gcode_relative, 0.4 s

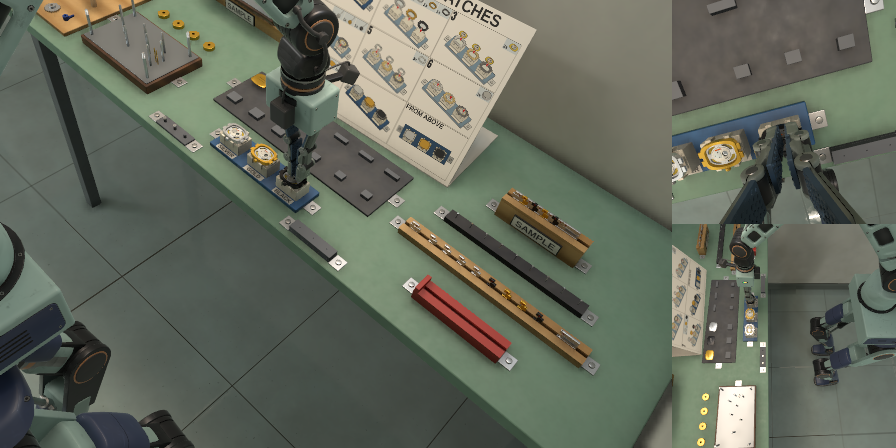R 522 -76 884, 4 0 -100, 1 -100 0, 6. Base. Camera -3 -536 1616, 51 36 -78, 67 -73 11

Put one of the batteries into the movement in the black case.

G91 G1 X0.0 Y0.0 Z0.0 A0.5 B0.0 C0.0 S13.0
